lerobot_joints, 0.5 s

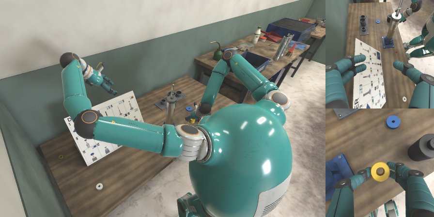R joints 119 31 -128 127 -130 63 61, 399 -107 82, 47 -13 -87, -25 -97 1, 31, tips 0 -25 145, 12 23 146, -12 25 147. L joints 91 88 -60 69 -44 96 -162, 495 368 410, 5 -64 -77, -100 -8 1, 57, tips 0 37 136, 12 -37 137, -12 -37 137. Torso joints 464. Base. Camera -243 507 921, 65 -38 -66, -47 -88 5
{"right_j1.pos": 119.3, "right_j2.pos": 30.8, "right_j3.pos": -128.0, "right_j4.pos": 127.3, "right_j5.pos": -130.4, "right_j6.pos": 62.7, "right_j7.pos": 60.6, "right_grip.pos": 25, "right_thumb_x.pos": 0.0, "right_thumb_y.pos": -24.6, "right_thumb_z.pos": 145.0, "right_index_x.pos": 11.5, "right_index_y.pos": 23.0, "right_index_z.pos": 146.1, "right_middle_x.pos": -11.5, "right_middle_y.pos": 24.8, "right_middle_z.pos": 146.6, "left_j1.pos": 90.8, "left_j2.pos": 87.7, "left_j3.pos": -59.6, "left_j4.pos": 69.5, "left_j5.pos": -43.7, "left_j6.pos": 96.4, "left_j7.pos": -162.4, "left_grip.pos": 45, "left_thumb_x.pos": 0.0, "left_thumb_y.pos": 37.4, "left_thumb_z.pos": 135.7, "left_index_x.pos": 11.5, "left_index_y.pos": -37.0, "left_index_z.pos": 136.9, "left_middle_x.pos": -11.5, "left_middle_y.pos": -36.8, "left_middle_z.pos": 137.0, "t1.pos": 464.0, "forward.pos": 0.0, "left.pos": 0.0, "turn_left.pos": 0.0}

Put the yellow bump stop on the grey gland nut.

{"right_j1.pos": 137.6, "right_j2.pos": 42.7, "right_j3.pos": -127.8, "right_j4.pos": 131.2, "right_j5.pos": -117.7, "right_j6.pos": 49.9, "right_j7.pos": 36.2, "right_grip.pos": 13, "right_thumb_x.pos": 0.0, "right_thumb_y.pos": -10.8, "right_thumb_z.pos": 140.5, "right_index_x.pos": 11.5, "right_index_y.pos": 13.0, "right_index_z.pos": 144.1, "right_middle_x.pos": -11.5, "right_middle_y.pos": 11.7, "right_middle_z.pos": 142.9, "left_j1.pos": 90.8, "left_j2.pos": 87.6, "left_j3.pos": -59.7, "left_j4.pos": 69.4, "left_j5.pos": -43.7, "left_j6.pos": 96.4, "left_j7.pos": -162.4, "left_grip.pos": 45, "left_thumb_x.pos": 0.0, "left_thumb_y.pos": 37.5, "left_thumb_z.pos": 135.7, "left_index_x.pos": 11.5, "left_index_y.pos": -36.9, "left_index_z.pos": 137.0, "left_middle_x.pos": -11.5, "left_middle_y.pos": -36.7, "left_middle_z.pos": 137.1, "t1.pos": 464.0, "forward.pos": 0.0, "left.pos": 0.0, "turn_left.pos": 0.0}
